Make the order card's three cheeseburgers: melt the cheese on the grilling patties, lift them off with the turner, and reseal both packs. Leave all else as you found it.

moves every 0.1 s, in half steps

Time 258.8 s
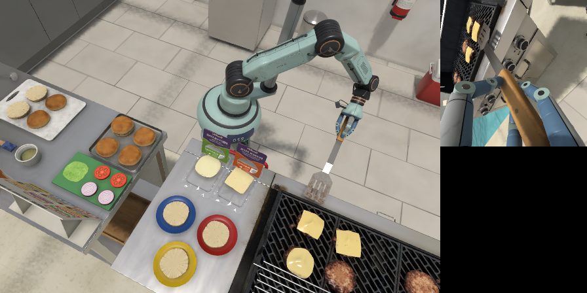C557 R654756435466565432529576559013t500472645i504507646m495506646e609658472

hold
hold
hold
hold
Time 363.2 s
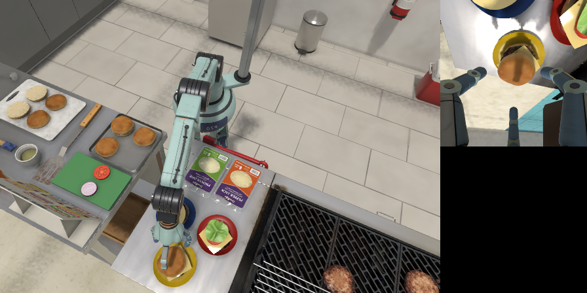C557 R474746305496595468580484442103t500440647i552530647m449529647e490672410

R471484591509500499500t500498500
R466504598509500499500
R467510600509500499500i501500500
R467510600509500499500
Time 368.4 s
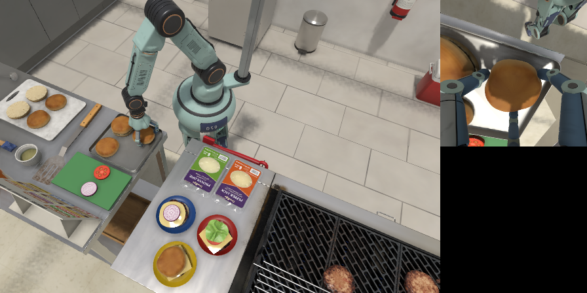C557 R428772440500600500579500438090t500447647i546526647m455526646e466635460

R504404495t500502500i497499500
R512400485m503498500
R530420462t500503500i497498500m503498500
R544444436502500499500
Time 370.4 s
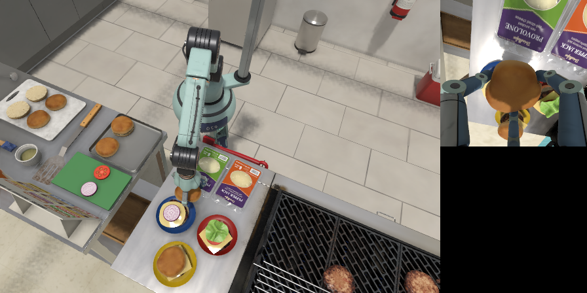C557 R488747356500600501579501438080t500451647i542524647m459524647e497642434

R562496412t500501500m501499500
R562496412
R563496409
R563498409
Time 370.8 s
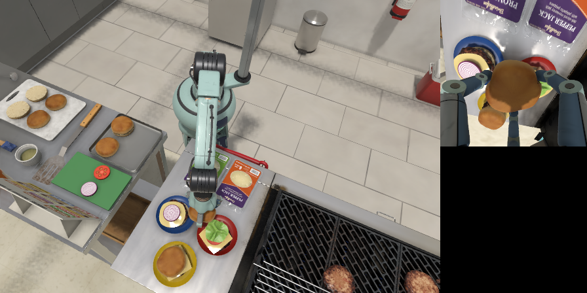C557 R502747337500600501579501438081t500451647i542524647m459524647e502654421

R561508410
R556520418
R534540449497502499500
R513554480
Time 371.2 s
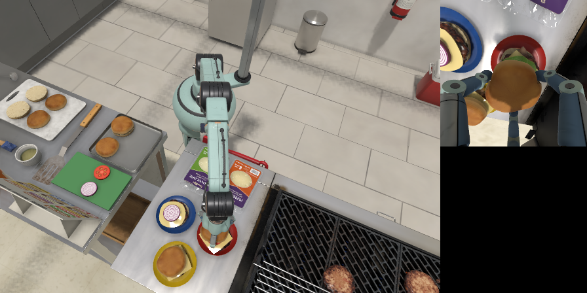C557 R512753324500600501578501438081t500451647i542524647m459524647e507672409

R501552497
R498542501
R499522498t500497500i503501500m498501500
Rt500491500i508505500m492505500
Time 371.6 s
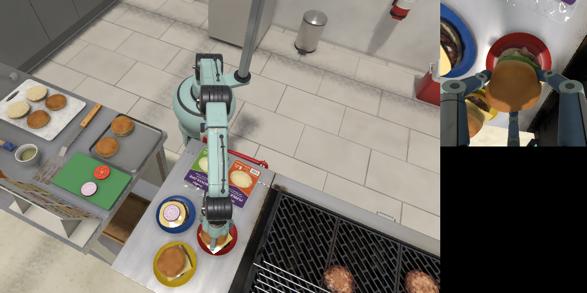C557 R512761323500600500578500438084t500449647i543525647m457525647e507675408

Rt500487500i512507500m488507500
Rt500488499m489507499
Rt500493499m493504499
Rt500498500
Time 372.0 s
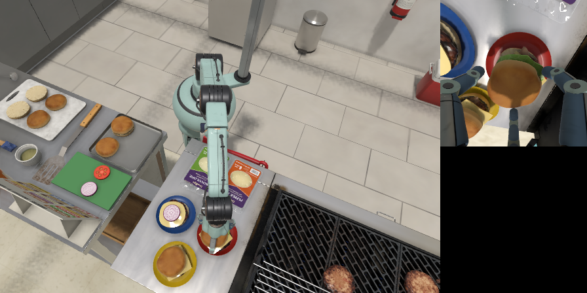C557 R512760323500600500578500438109t500437646i554531647m446531646e507675408

Rm499500500
hold
hold
hold
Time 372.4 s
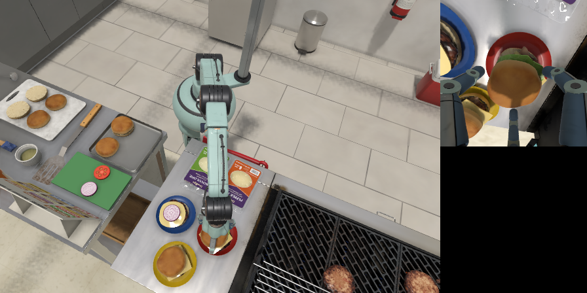C557 R512760323500600500578500438110t500437647i554531647m445531646e507675408

hold
R500464500
R498428504t500501500m502499501
R485410514500502500500t500505500i495497500m506496501
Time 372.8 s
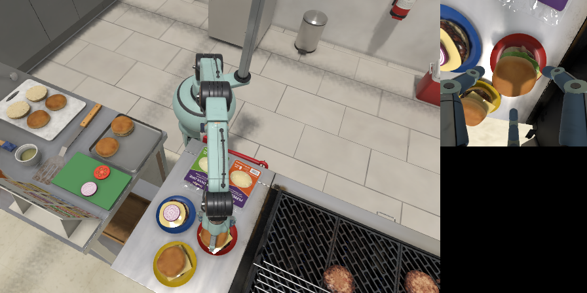C557 R511751324500600500578500438109t500437647i554531647m446531647e507672409

R468422528501508502500t500501500i501500500m501500500
R444452546501514502500t500504500i496498500m504498500
R428488561502518499500t500499500i501501500m498501500
R419504567502522499500m498501500
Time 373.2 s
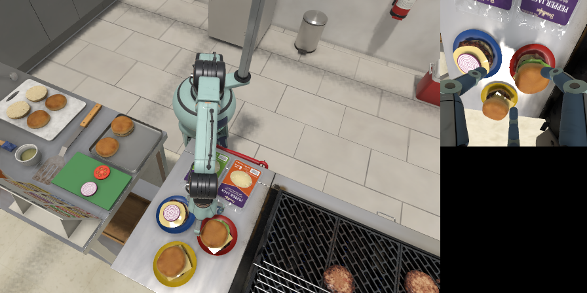C557 R498742335500600500571500429103t500440647i552530647m449530647e502658418

R419508567500522500500t500498500
R419510567500520500500
R419512567501520502500
R421512566503520501500
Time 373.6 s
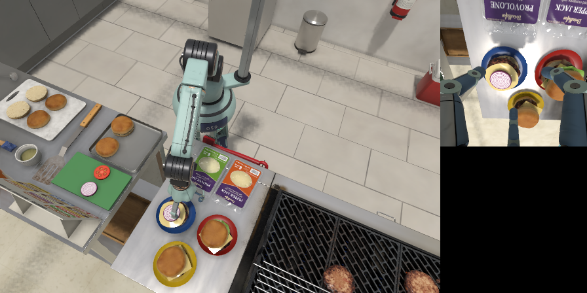C557 R481745349500600500558500419106t500439647i553531647m447531647e495648427

R419512567502520499500
R418510568500520500500
R419510567501520502500
R419510567501522502500
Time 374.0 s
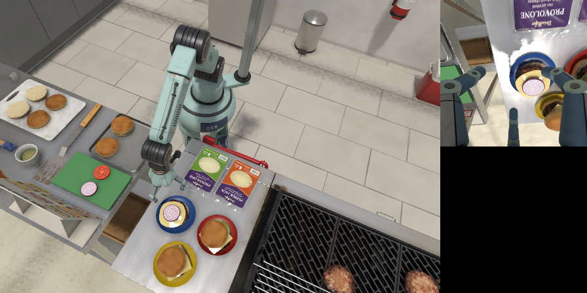C557 R463747363500600500545500411106t500439647i553531647m447531647e488642435

R421512566501522502500
R418512568501520502500
R419510567500520500500
R419510567500522500500
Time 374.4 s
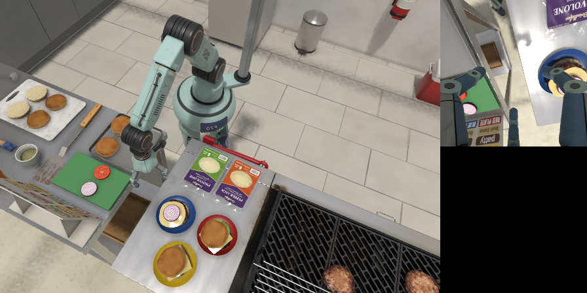C557 R445749378500600499530499405106t500439647i553531647m447531647e481639441

R418510568501522502500
R418512568503520501500
R419512567503520501500
R419510567501520502500
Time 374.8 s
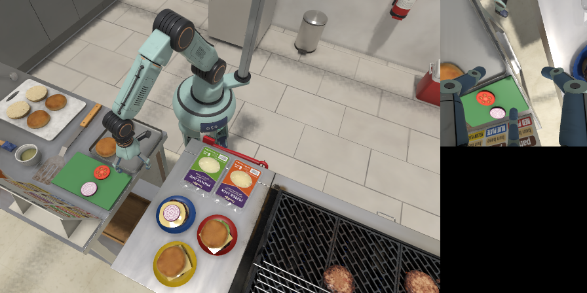C557 R427752392500600500515500401106t500439647i553531647m447531647e474639446

R418510568501520502500
R419510567500520500500
R419512567500522500500
R418512568501522502500
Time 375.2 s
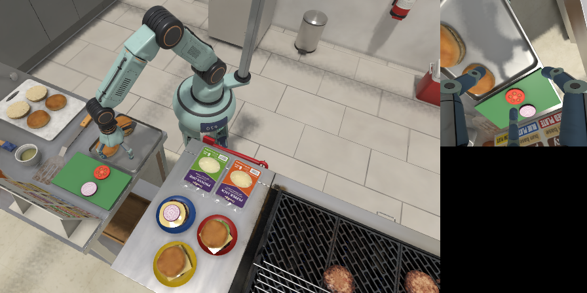C557 R409754407501600500499500400106t500439647i553531647m447531647e465640451

R420510564501520502500
R419510567501520502500
R424512563501520502500
R442508550501516502500
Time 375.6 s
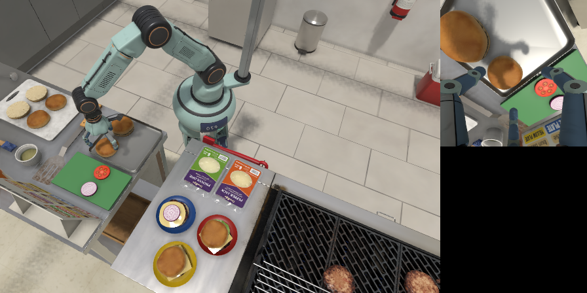C557 R392757421500600500485500401106t500439647i553531647m447531647e455643455

R463504531501510502500
R481502515
R492502505500502500500
hold
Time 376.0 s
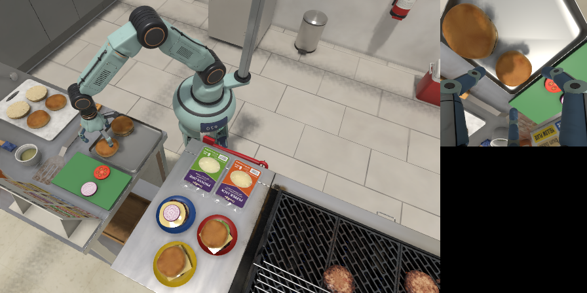C557 R389757424500600500481500402106t500439647i553531647m447531647e452644457

hold
hold
R502534499
R502568499
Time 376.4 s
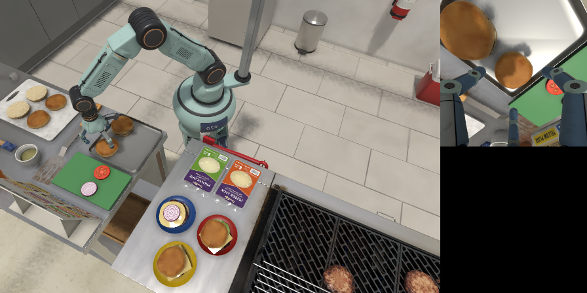C557 R389762424500600500481500402106t500439647i553531647m447531647e451645456

R502574499
R502562499
R502552499
R502546499
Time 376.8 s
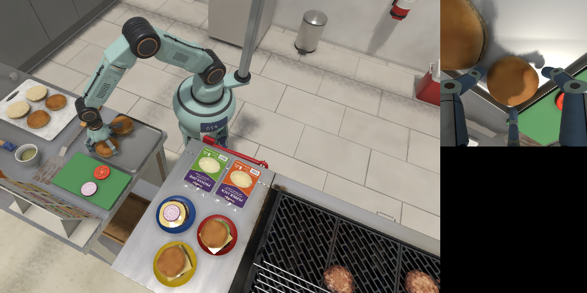C557 R389775423500600500481500402106t500439647i553531647m447531647e445652453

R500528500
hold
hold
Rt500507500i496497500m504498500
